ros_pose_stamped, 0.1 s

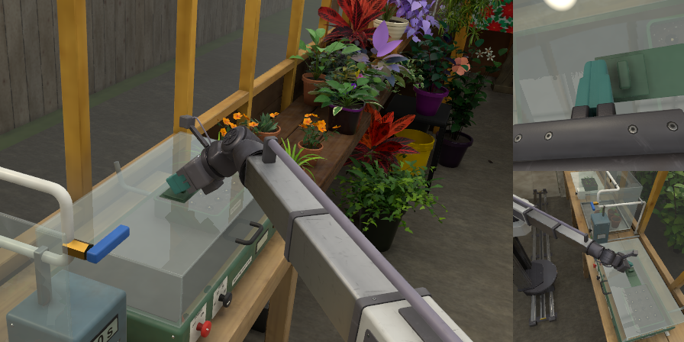R 711 -586 1033, 77 0 -64, -1 -100 0, 0. Camera 195 406 1614, 29 -85 -43, -93 -37 9
pose: {position: {x: 0.7113, y: -0.5863, z: 1.0330}, orientation: {x: -0.905, y: 0.003, z: -0.425, w: 0.001}}
gripper: {position: 0.0000}

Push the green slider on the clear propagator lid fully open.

pose: {position: {x: 0.7172, y: -0.6002, z: 1.0283}, orientation: {x: -0.912, y: 0.003, z: -0.411, w: 0.000}}
gripper: {position: 0.0003}
